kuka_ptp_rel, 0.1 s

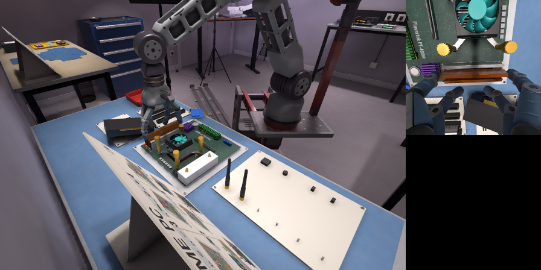R joints 63 28 92 1 59 -17, 587 -519 64, 1 -1 -100, 69 -72 1, 120, tips 18 -68 145, 18 68 146, -18 28 149, -18 -28 149. Torso joints 260. Base. Camera 1159 -365 439, -81 -1 -59, -1 100 -1

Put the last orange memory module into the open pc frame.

PTP_REL {A1 0.11, A2 0.06, A3 0.33, A4 0.01, A5 -0.40, A6 -0.12}
GRIP(105.6)
